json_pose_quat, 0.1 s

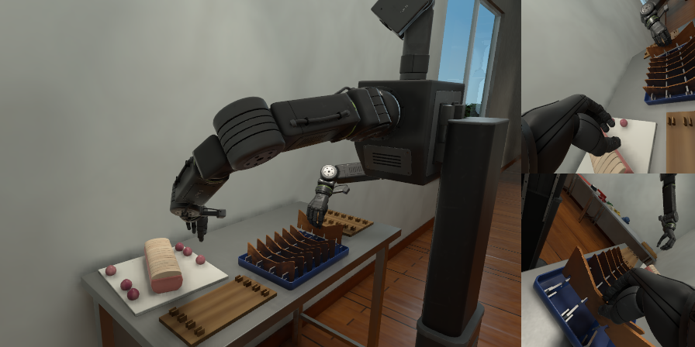R 389 -138 93, -1 7 -100, -23 97 7, 0, tips 13 33 104, 18 47 105, 4 45 105, -11 40 101, -23 43 91. L 433 371 194, 18 -18 -97, -69 68 -26, 16, tips 13 -25 105, 18 -54 105, 4 -54 105, -11 -54 102, -24 -55 92. Base. Camera -287 906 572, 67 -71 -23, -73 -69 2
{"right": {"position": [0.389, -0.138, 0.093], "rotation": [0.003, 0.118, -0.992, -0.035], "gripper": 0.000, "thumb": [0.013, 0.033, 0.104], "index": [0.018, 0.047, 0.105], "middle": [0.004, 0.045, 0.105], "ring": [-0.011, 0.040, 0.101], "little": [-0.023, 0.043, 0.091]}, "left": {"position": [0.433, 0.371, 0.194], "rotation": [0.050, -0.381, 0.915, -0.120], "gripper": 0.016, "thumb": [0.013, -0.025, 0.105], "index": [0.018, -0.054, 0.105], "middle": [0.004, -0.054, 0.105], "ring": [-0.011, -0.054, 0.102], "little": [-0.024, -0.055, 0.092]}, "base": [0.000, 0.000, 0.000]}

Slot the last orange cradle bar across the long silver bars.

{"right": {"position": [0.388, -0.138, 0.087], "rotation": [0.006, 0.122, -0.992, -0.028], "thumb": [0.012, 0.042, 0.101], "index": [0.017, 0.042, 0.104], "middle": [0.004, 0.043, 0.104], "ring": [-0.010, 0.038, 0.100]}, "left": {"index": [0.018, -0.053, 0.105], "middle": [0.004, -0.053, 0.105]}}
